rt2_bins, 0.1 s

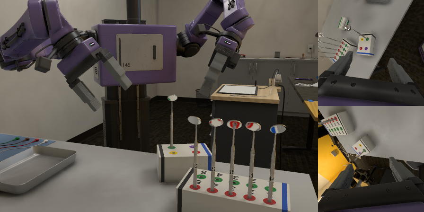R 622 -239 988, 19 58 -80, -63 -55 -55, 94. L 615 25 994, 26 -59 -76, -80 31 -51, 94. Camera 1261 -375 1104, -91 37 -22, 37 93 0

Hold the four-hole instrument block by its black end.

0 133 132 119 128 101 154 0 130 123 122 115 135 138 0
